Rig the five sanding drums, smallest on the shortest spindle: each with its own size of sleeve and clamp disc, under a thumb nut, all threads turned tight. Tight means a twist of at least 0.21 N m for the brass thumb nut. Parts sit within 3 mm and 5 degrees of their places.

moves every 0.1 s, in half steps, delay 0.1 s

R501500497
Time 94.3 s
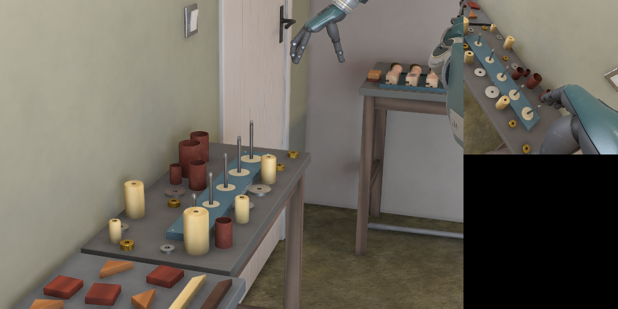C520 R558607740499600500400499493096t515488623i521606624m504606625r487607622l472604602e665561755

B505498506
B516493521
B531487540
B541482553
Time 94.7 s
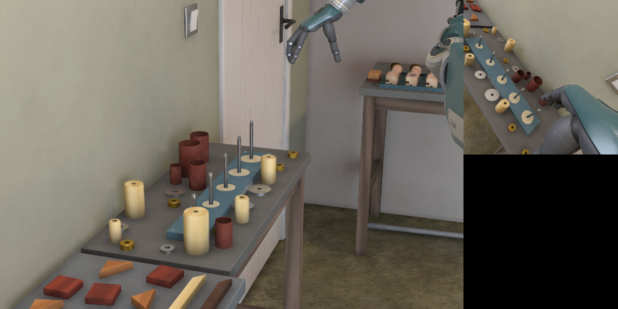C520 R550607737498600500401498487096t515488623i521606624m504606625r487607622l472604602e653561758

B543482554
B535485544
B519492525
hold
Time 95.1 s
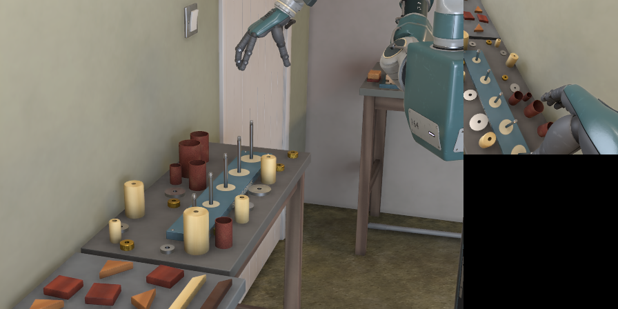C520 R520608728500600500403500475096t515488623i521606624m504606625r487607622l472604602e624561762

hold
hold
hold
hold
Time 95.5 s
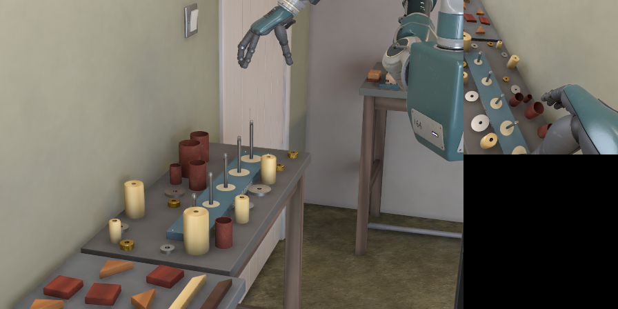C520 R524607728499600500403499475096t515488623i521606624m504606625r487607622l472604602e625561762

hold
hold
hold
hold
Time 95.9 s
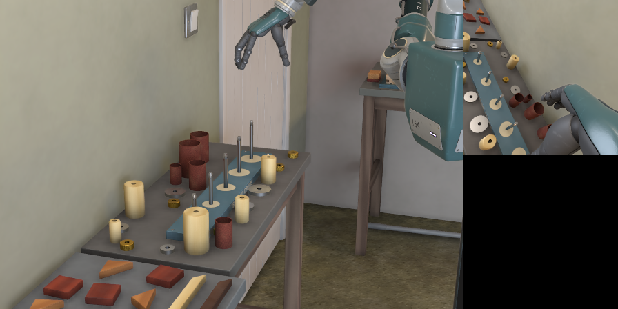C520 R523607728499600500403499475096t515488623i521606624m504606625r487607622l472604602e625561762

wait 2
Rr500498500
Ri501500500m501500500r500475500l501490505
Ri502500500m502500500r501445484l504460505
Rr502440459l507438484
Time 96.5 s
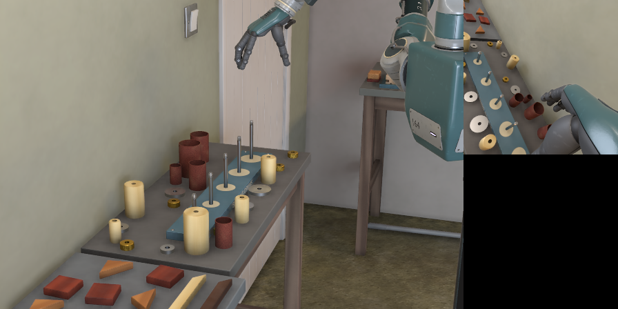C520 R523607728499600500403499475096t515488623i522605624m505606625r488580621l473591608e625561762

Ri502500500r503460446l506447457
Rr502486464l503474456
Rl500497472
Rr500500498l500500492
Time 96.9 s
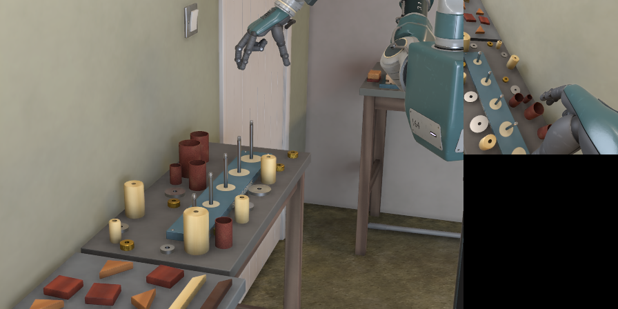C520 R523607728499600500403499475096t515488623i524605624m506606625r490540570l478538564e625561762

Rr500501496l500501496
Re493528516
Rr500500498l501500498e489552528
Rr500500499l501500499e484562531
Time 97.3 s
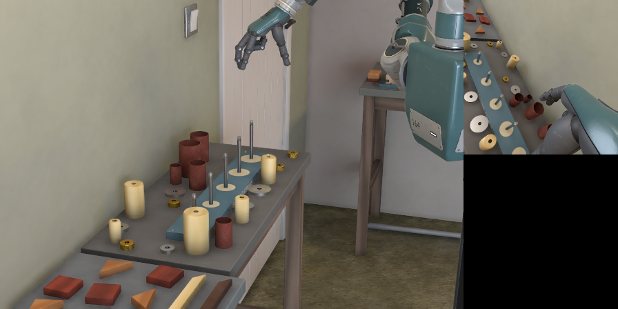C520 R523607728499600499403499475096t515488623i524605624m506606625r490540567l478539560e624566764

Re482560527
R501500497e479558524
Re478560522
R500498496t500504501i500493501m500496500e477548516
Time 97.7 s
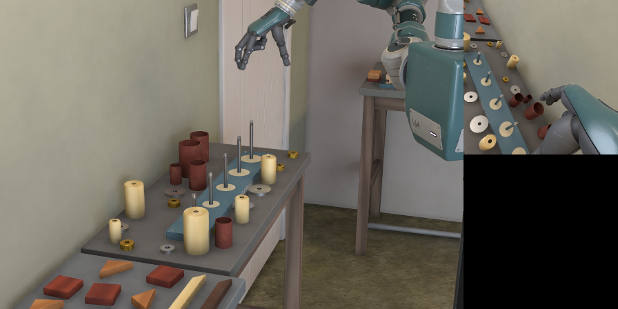C520 R523607728499600499403499475096t515488623i524605624m506606625r490540566l479539560e620578770

R496496486t500509501i500492501m500491500e476528510
R490498468502498499500t500511501i500493501m500489500
R478508436502494499500t500506500i500495500m500495500
R464522410500492500500i500499500
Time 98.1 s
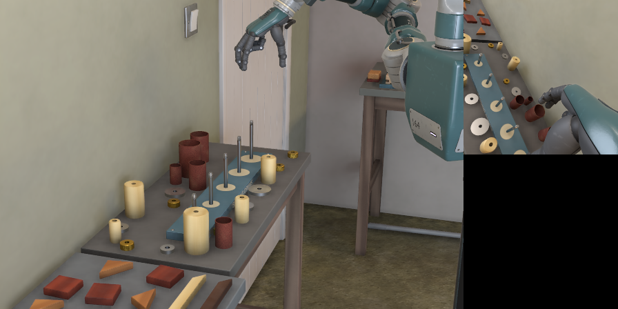C520 R521607722500600500404500474083t515498624i524597626m506596625r490540566l479539560e611582771

R459530397500490500500t500511501i500494500m500495500r500500498l500500499
R458532395500490500500t500501500i500499500m500498500r499500500l499500500
R459532394501490502500l500500501
R459534394501490502500r500500501l500500501e340608459
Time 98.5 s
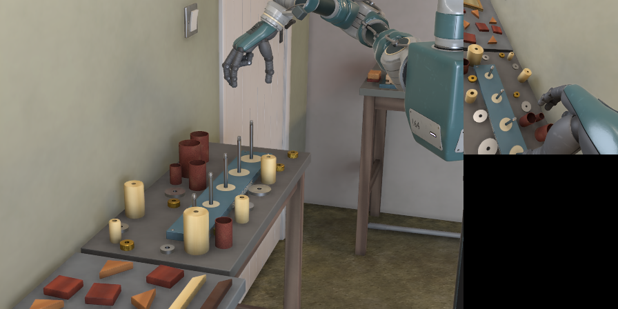C520 R512614701500600500406500467077t515501625i524593626m506594625r490540566l478539559e583594770

R460534391500490500500e353602442
R460534391500490500500
R462534394500492500500
R463536396501492502500
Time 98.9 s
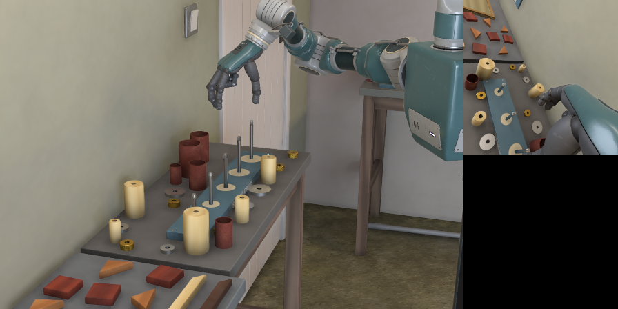C520 R504622679500600500408500461080t515499624i524594626m506595625r490540566l479539560e555612756

R463538396499490503500
R463542396498490501500
R462544399500490500500
R463546401500492500500
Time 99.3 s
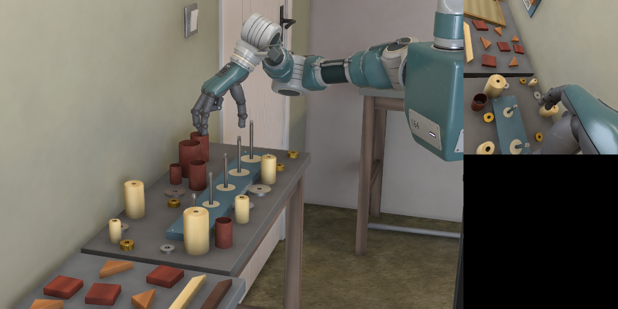C520 R496630658500600500411500455080t515499624i524594626m506595625r490540566l479539560e540621739

R463548401499492503500
R464552402499492503500
R466558406498492501500
R468564412498492501500
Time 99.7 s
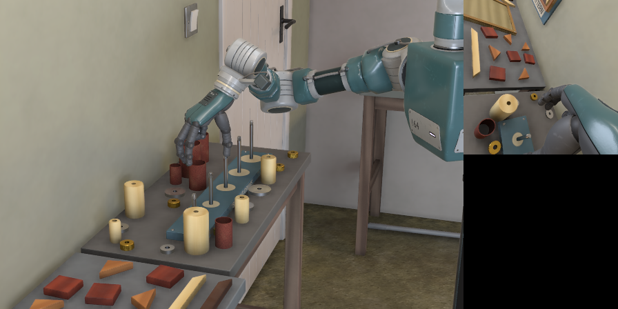C520 R488641638500600500413500450080t515499624i524594626m506595625r490540566l479539560e533627722

R473570425498494501500
R480566444499494503500
R489554470
R497534488
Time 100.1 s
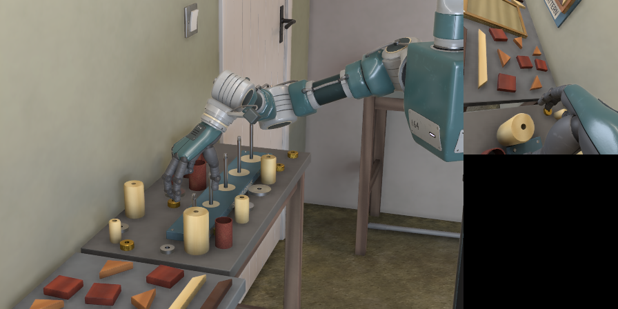C520 R483654625500600500415500447080t515499624i524594626m506595625r490540566l479539560e532633713

R501516497500500500500
hold
hold
hold
hold
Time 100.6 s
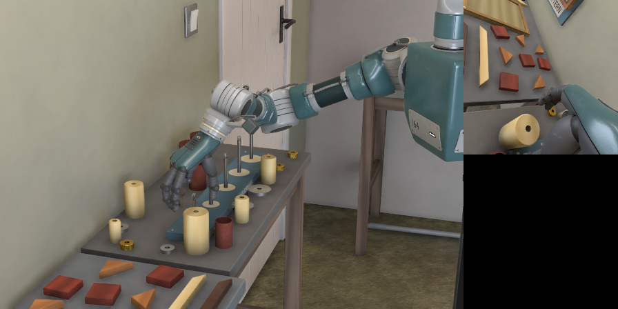C520 R483657625500600500415500447080t515499624i524594626m506595625r490540566l479539560e532634713

R503498498
R505498497
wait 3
R505502497t500505500i500497500m501496500
R509506495499502498500t500506500i500496500m501495500
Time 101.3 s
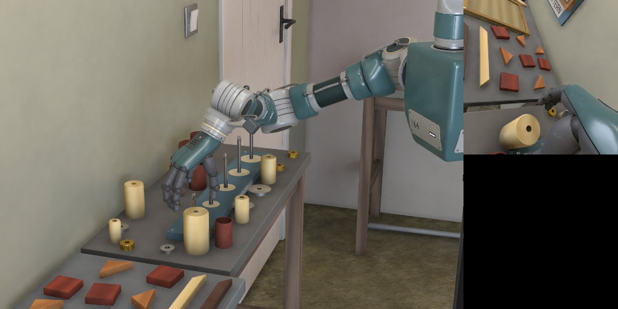C520 R484657625500600500415500447076t515501624i524593626m506593625r490540566l479539560e532634713

R509514495i500496500m500495500
R505520497i500499500m500499500
R503526498t500508500i500497500m500496500r500500499l500500499
R502530499t500502500i500499500m500499500
